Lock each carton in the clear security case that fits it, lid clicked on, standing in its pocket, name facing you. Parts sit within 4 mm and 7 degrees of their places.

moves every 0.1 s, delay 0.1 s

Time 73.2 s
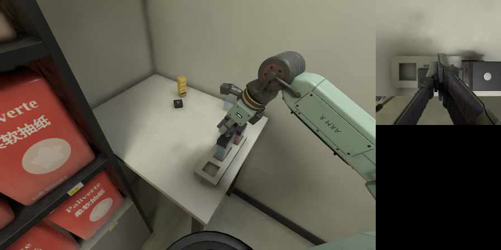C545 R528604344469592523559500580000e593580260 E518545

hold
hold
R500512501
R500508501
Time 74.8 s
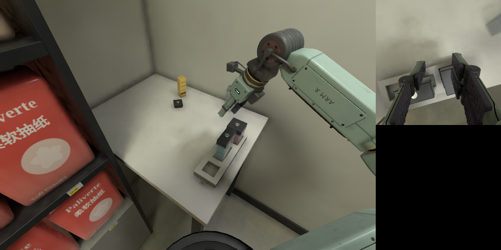C545 R534596365479592533585501552054e590569270 E518545

R509497530502519500500
R509497528501519500500e493491515
R509497528501520500500
R508497527502519500500
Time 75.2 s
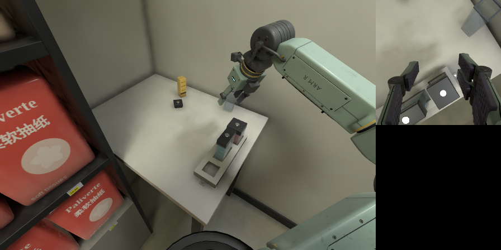C545 R538594377489592539596500527061e587565276 E518545

R509497527502519500500
R509497528502519500500
R509498529501519500500
R509499529501519500500
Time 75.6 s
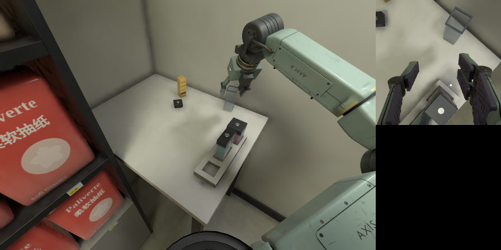C545 R542593389500591541600501500061e582560284 E518545

R509502530502520499500
R509505532502519499500
R509507534501518499500
R510507535501518499500
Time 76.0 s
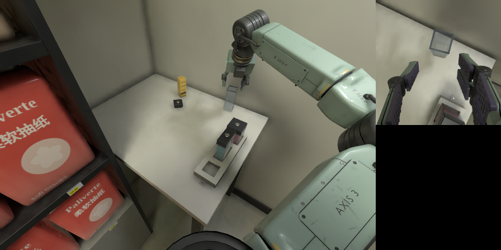C545 R546595401510591541597500475061e575557294 E518545

R508506529501515499500
R506505522501510500500
R504503511
R501501504501501500500
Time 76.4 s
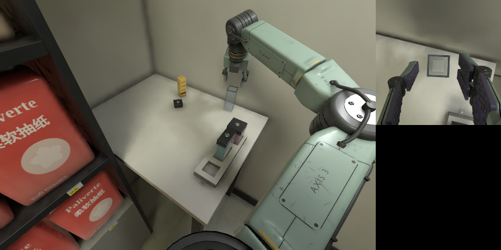C545 R548597410517590540592500461061e569557302 E518545

R500500500
hold
R500502500
R500509500500501500500
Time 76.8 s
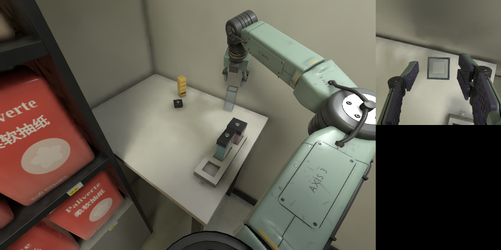C545 R548597410517590540592500461061e569557302 E518545

R500517500500503499500
R500523500
R500525500500501500500
R501520500
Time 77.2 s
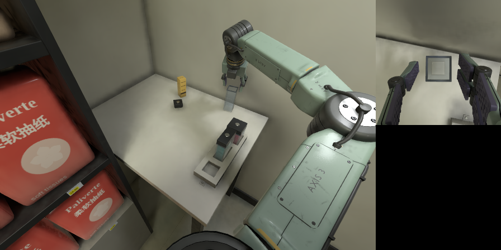C545 R548607410519590540591500458061e570561302 E518545

R500513500
R499507500
hold
hold
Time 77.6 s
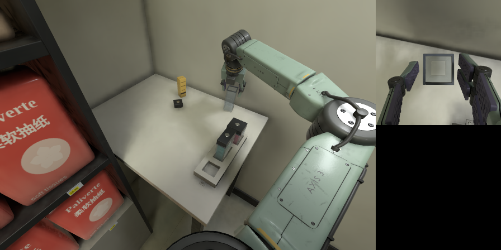C545 R548610410519590540591500458061e570562302 E518545

hold
R500500500500500500478
hold
hold
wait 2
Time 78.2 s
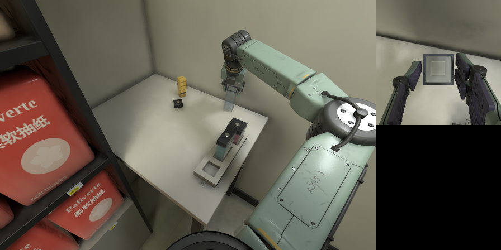C545 R548610410519590540591500458044e570562302 E518545

hold
R498494498
R495485496500498500495
R487479488500495500500
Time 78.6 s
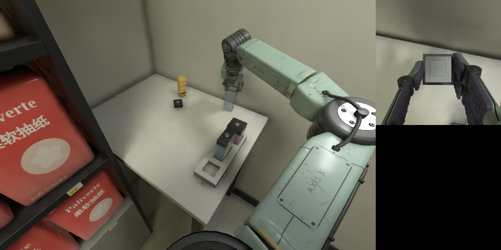C545 R547606409518590540592500460043e570561302 E518545

R476478476500490500500
R468480468500485500500
R464482465500482500500
R464486466499481500500
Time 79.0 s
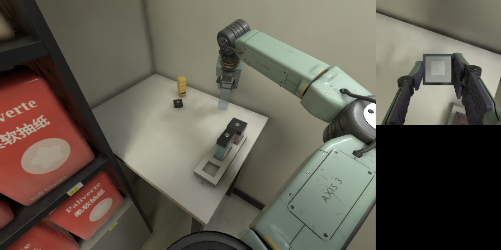C545 R535598398511589543597500477043e575557294 E518545

R465488467499481500500e510501486
R468489468499481501500
R470490467500481501500
R473492466499481500500
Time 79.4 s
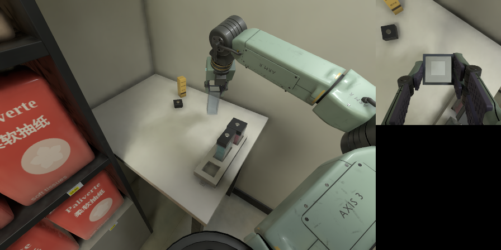C545 R520593382497589545600499507043e579557288 E518545

R475494465499481500500
R478496464499480500500
R482497462500480501500
R486499460500481501500
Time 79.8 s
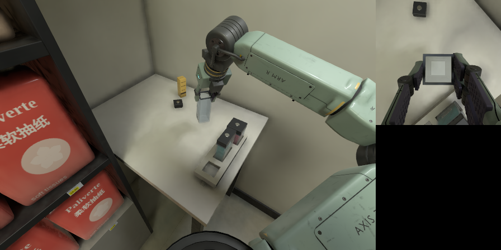C545 R512592369487590543595499531043e583559282 E518545

R489501458499481500500
R493504457499481500500
R497506455499480500500
R502508453499480500500
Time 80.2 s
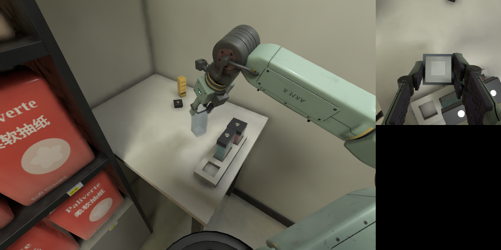C545 R509593351476590537583499555043e589566272 E518545

R506509451499481500500
R511510453499482501500
R518511455499483501500e509538464
R522509466499486500500
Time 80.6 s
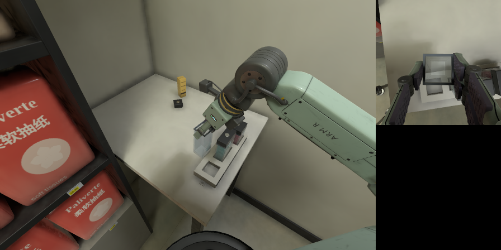C545 R513597331467590530566499575043e594579257 E518545

R521506481499491500500
R515503493499495500500
R508502498
hold
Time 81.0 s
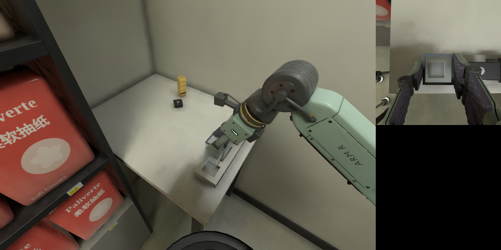C545 R520599326465590526559500581043e594586250 E518545

hold
hold
R499507498
R498513495
R498515495
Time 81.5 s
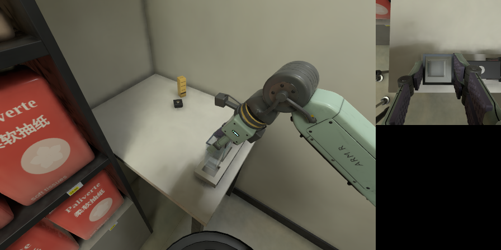C545 R519601325465590526559500581043e594588249 E518545

R500513498
R500513500500499500500
R500512500
R500507500
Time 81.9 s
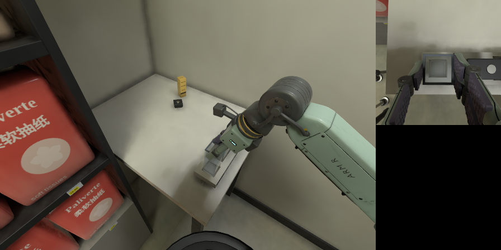C545 R519607325464590526559500581043e594592248 E518545

hold
R500501500
hold
R500501500500500500510
R500501500500500500509
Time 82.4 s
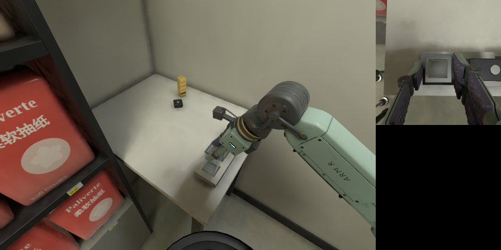C545 R519607325464590526559500581043e594592247 E518545

hold
hold
R500498500
R500488500
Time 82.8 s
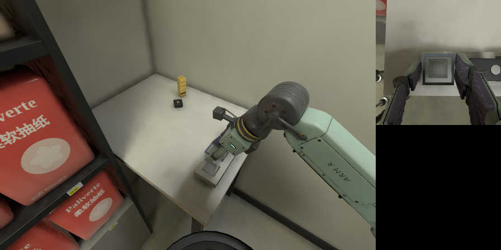C545 R519607325464590526559500581052e594592247 E518545

R499478503
R496473516500501500500
R492476532500502500500
R489484545500503500500
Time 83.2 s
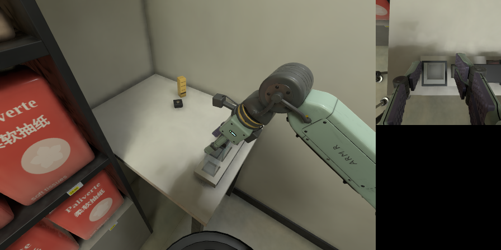C545 R518598331465590527560500580052e594583256 E518545

R487492551500505500500
R487496554500507500500
R487498555500507499500
R487498555501508499500
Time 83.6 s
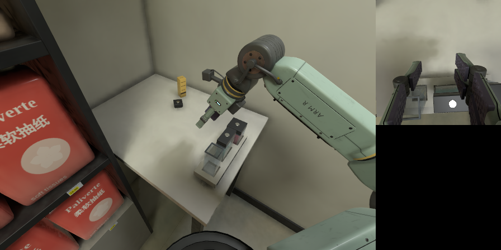C545 R512595353467590528566500575052e589575275 E518545

R487499554501508500500
R487499555501509500500
R487500554501509500500
R487500554501509500500
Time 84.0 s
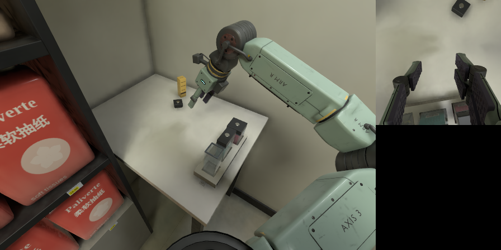C545 R507594376471590531574500567052e580569292 E518545

R487501554501509500500
R487502556501509499500
R487503555501508499500
R487504554501508500500
